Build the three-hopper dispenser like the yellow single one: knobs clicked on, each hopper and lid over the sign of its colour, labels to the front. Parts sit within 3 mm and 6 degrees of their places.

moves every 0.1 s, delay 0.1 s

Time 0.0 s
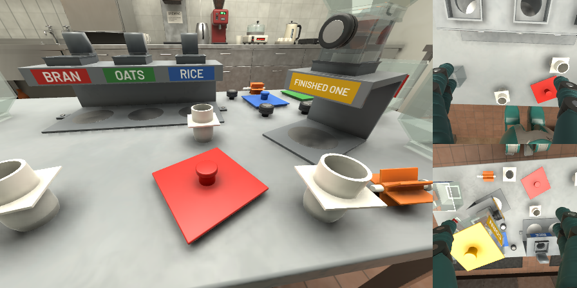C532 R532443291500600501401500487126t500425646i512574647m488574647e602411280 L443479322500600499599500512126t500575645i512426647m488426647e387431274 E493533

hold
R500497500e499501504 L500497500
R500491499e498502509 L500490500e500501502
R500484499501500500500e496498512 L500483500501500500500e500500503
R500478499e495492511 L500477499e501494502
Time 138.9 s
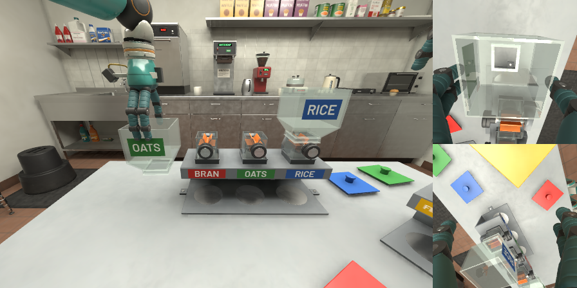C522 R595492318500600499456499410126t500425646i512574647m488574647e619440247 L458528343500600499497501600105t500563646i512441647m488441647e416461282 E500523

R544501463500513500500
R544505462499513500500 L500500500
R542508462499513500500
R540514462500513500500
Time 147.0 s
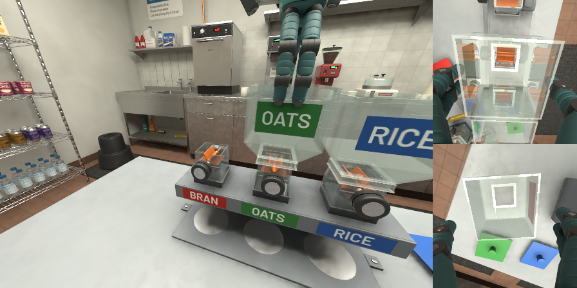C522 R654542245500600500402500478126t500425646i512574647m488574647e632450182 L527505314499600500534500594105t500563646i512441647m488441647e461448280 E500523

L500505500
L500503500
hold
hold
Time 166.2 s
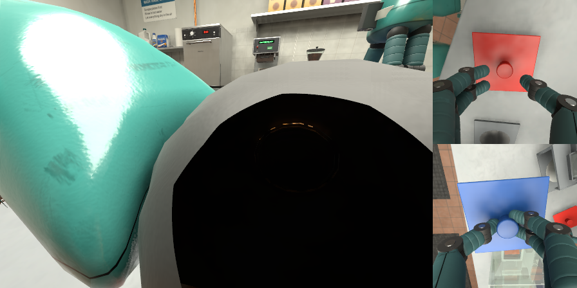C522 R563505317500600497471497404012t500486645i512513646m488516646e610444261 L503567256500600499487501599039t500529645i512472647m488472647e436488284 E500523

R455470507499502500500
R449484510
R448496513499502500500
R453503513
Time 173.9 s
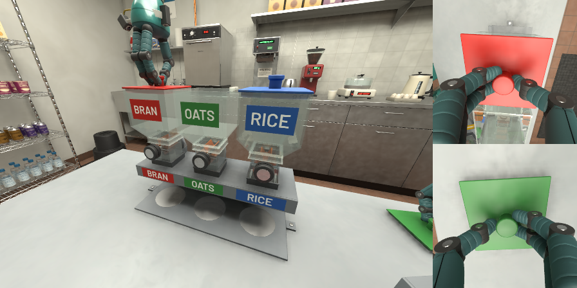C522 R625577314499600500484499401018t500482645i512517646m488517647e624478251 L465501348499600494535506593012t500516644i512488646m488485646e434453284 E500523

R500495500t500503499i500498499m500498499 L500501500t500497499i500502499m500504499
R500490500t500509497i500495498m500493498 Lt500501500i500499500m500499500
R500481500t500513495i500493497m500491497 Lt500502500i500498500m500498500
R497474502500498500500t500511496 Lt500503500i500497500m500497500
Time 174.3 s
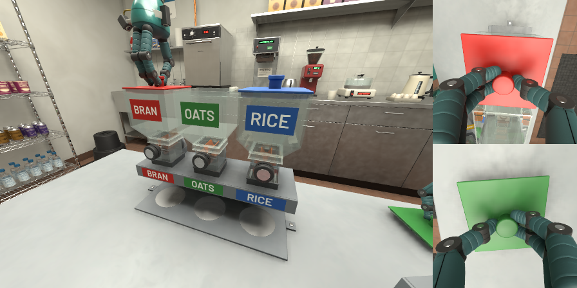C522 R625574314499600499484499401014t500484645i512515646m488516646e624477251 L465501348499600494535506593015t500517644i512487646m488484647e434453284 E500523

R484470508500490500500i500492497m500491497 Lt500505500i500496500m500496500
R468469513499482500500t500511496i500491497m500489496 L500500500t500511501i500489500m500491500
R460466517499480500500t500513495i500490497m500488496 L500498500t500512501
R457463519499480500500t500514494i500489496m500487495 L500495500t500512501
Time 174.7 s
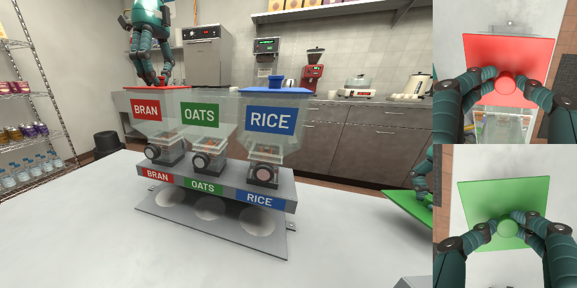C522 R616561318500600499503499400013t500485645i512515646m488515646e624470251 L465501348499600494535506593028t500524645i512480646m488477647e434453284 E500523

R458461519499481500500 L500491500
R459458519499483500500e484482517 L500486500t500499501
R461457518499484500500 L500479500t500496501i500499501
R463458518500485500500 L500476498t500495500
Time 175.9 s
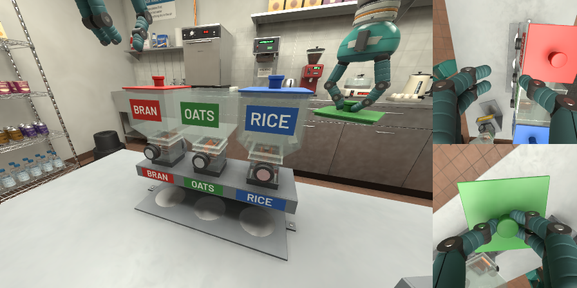C522 R571510339502600498565497424012t500485645i512514646m488515646e601453270 L460484322499600495535505594036t500527645i512474647m488474647e411442275 E500523

R458460509500488500500 L494493461e477493484
R454462506500488500500 L496493470
R449468501499489499500 L497495477
R445477497499490499500 L498498487
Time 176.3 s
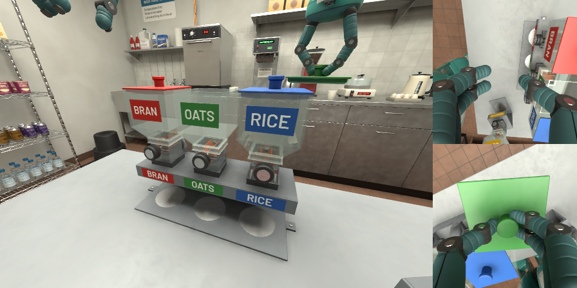C522 R551493342503600498578496437012t500485645i512514646m488515646e585446276 L458481306499600495535505594036t500527645i512474647m488474647e399438267 E500523

R443481495500490500500
R442489492500490500500
R441496490500490500500 L500500500
R442503490500491500500
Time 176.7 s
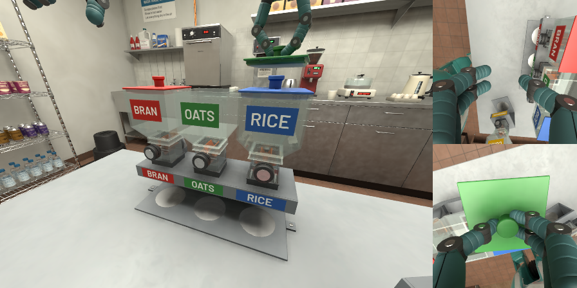C522 R526486339505600497587495450012t500485645i512514646m488515646e568442280 L458480304499600494535506593036t500527645i512474647m488474647e398437266 E500523

R443509490500491500500
R449512492500492500500
R456512493500494500500
R466510495500495500500
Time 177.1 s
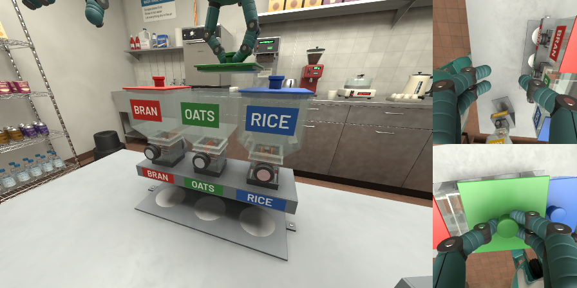C522 R503490335505600498592494462012t500485645i512514646m488515646e551444281 L458481304499600494535506593036t500527645i512474647m488474647e398437266 E500523

R475508496500496500500
R485505498500498501500
R494502500500499501500
hold
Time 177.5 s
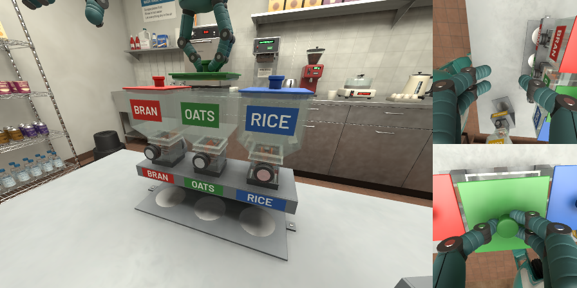C522 R493493333505600498594494466012t500485645i512514646m488515646e541446280 L458481304499600494535506593036t500527645i512474647m488474647e398437266 E500523

hold
R502505502501501500500
R503511505501502500500
R503512504
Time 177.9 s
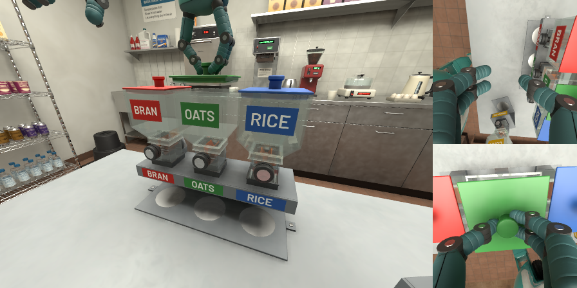C522 R493495334505600499594495465012t500485645i512514646m488515646e541447280 L458481304499600494535506593036t500527645i512474647m488474647e398437266 E500523

R501510501
R501507500
R500506500
R500504500
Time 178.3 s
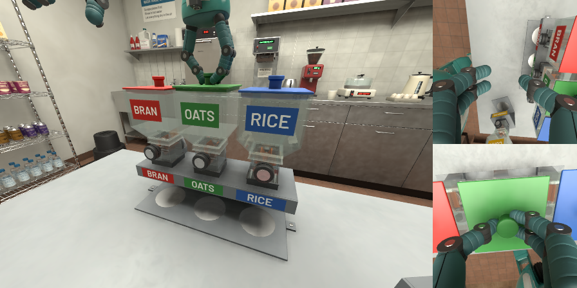C522 R494499335505600499593495465012t500485645i512514646m488515646e542449281 L458481304499600494535506593036t500527645i512474647m488474647e398437266 E500523

hold
R500501500
hold
R500500500
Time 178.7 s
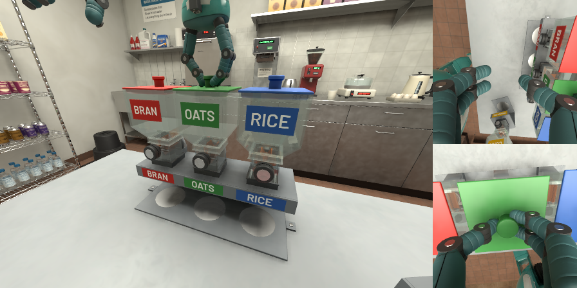C522 R494500335505600499593495465012t500485645i512514646m488515646e542449281 L458481304499600494535506593036t500527645i512474647m488474647e398437266 E500523

hold
Rt500510496i500492497m500490496
R500500500t500503499i500497499m500497499
R500501500t500499500i500501500m500501500
Rt500498500i500502500m500502500
Rt500497500i500503500m500503500
R500500500t500496500i500504500m500504500
Rt500489501i500509500m500509500
R500498500t500488501m500507500
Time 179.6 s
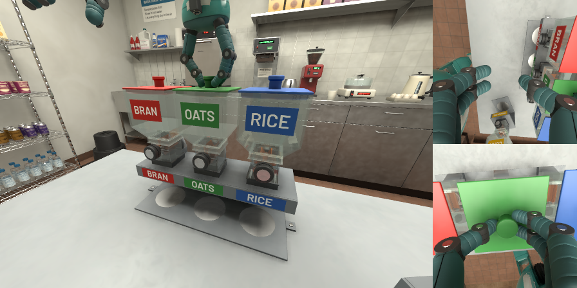C522 R494500335505600499593495465019t500482644i512518646m488519647e542450281 L458481304499600494535506593036t500527645i512474647m488474647e398437266 E500523

R500495500t500488501
R500491500t500495500
R500486500t500501500
R499479500
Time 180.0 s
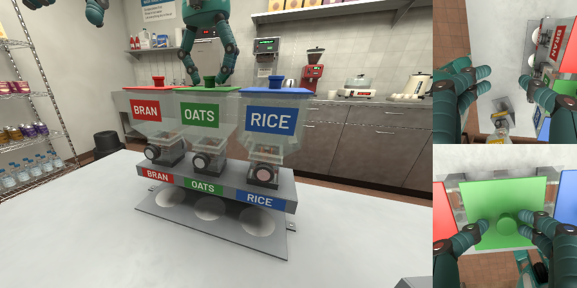C522 R494498335505600498593495465039t500470645i512525646m488525647e542449281 L458481304499600494535506593036t500527645i512474647m488474647e398437266 E500523

R500475497t500497500i500506500m500506500
R501480485t500489500i500513500m500512500
R504487471m500511500
R506490461i500507500e542480499
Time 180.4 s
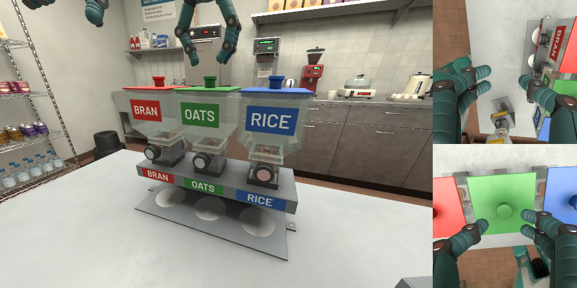C522 R494489332505600499593495465046t500467645i512531646m488531647e543444280 L458481304499600494535506593036t500527645i512474647m488474647e398437266 E500523

R506490454e540479495
R506491453
R504489458
R504493466
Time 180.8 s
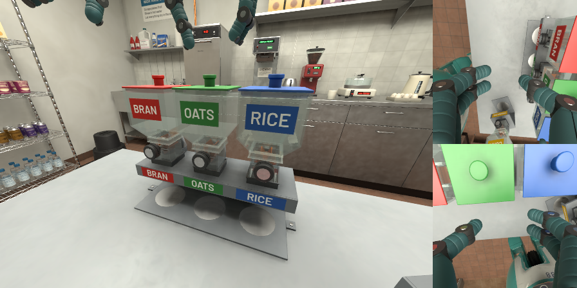C522 R497484314505600500593495465059t500461645i512537646m488537647e559435278 L458480304499600494535506593036t500527645i512474647m488474647e398437266 E500523

R503495475
R502496484
hold
hold
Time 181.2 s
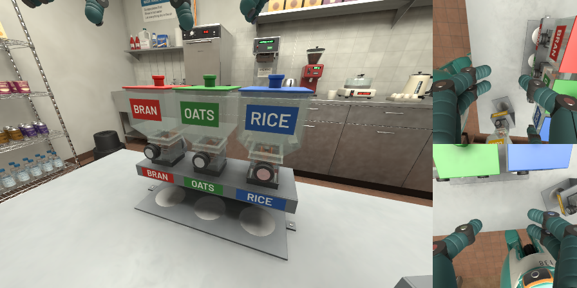C522 R498482302505600499593495465060t500461645i512537646m488537647e565432276 L458480304499600494535506593036t500527645i512474647m488474647e398437266 E500523

hold
hold
hold
hold
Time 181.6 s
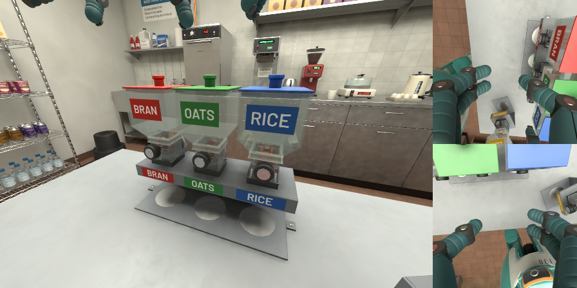C522 R498481302505600499593495465060t500461645i512537646m488537647e565432276 L458480304499600494535506593036t500527645i512474647m488474647e398437266 E500523

hold
hold
hold
hold
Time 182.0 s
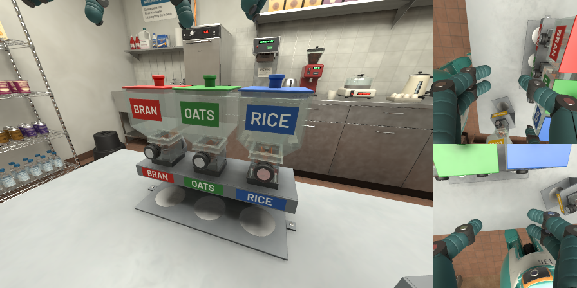C522 R498481302505600499593495465060t500461645i512537646m488537647e565432276 L458480304499600494535506593036t500527645i512474647m488474647e398437266 E500523

hold
hold
hold
hold
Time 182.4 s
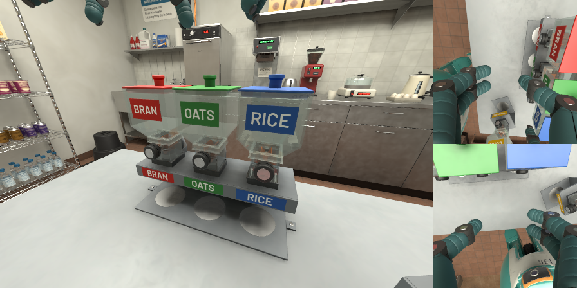C522 R498482302505600499593495465060t500461645i512537646m488537647e565432276 L458480304499600494535506593036t500527645i512474647m488474647e398437266 E500523

done
